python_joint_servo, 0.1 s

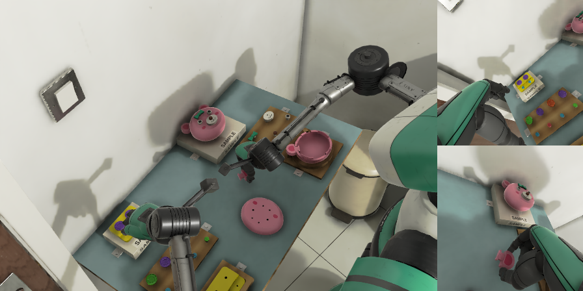R joints 93 29 -100 105 48 -94 113, 514 -79 53, 0 0 -100, 83 -56 0, 17, tips 15 24 124, 15 68 125, 7 44 65, -9 41 58, -21 40 52. L joints 89 73 -67 119 71 -76 40, 507 260 225, 0 0 -100, -99 10 0, 96, tips 15 12 123, 21 -106 124, 4 -106 125, -13 -107 122, -28 -104 102. Torso joints 227. Base. Camera 106 513 1044, 41 -49 -77, -82 -57 -7
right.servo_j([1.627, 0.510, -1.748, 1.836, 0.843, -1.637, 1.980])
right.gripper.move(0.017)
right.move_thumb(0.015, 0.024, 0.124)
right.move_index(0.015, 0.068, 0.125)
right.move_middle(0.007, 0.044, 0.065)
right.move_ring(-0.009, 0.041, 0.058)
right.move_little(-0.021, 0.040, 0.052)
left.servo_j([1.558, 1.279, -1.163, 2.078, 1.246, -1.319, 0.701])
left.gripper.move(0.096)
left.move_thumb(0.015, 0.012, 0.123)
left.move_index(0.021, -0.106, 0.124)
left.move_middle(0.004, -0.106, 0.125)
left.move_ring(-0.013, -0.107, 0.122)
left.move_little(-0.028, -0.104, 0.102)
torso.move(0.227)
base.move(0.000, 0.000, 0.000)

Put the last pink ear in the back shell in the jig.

right.servo_j([1.694, 0.805, -1.807, 2.059, 0.788, -1.389, 1.685])
right.gripper.move(0.002)
right.move_thumb(0.016, 0.041, 0.119)
right.move_index(0.018, 0.050, 0.120)
right.move_middle(0.007, 0.045, 0.063)
right.move_ring(-0.010, 0.042, 0.057)
left.servo_j([1.560, 1.278, -1.162, 2.077, 1.246, -1.322, 0.700])
torso.move(0.226)
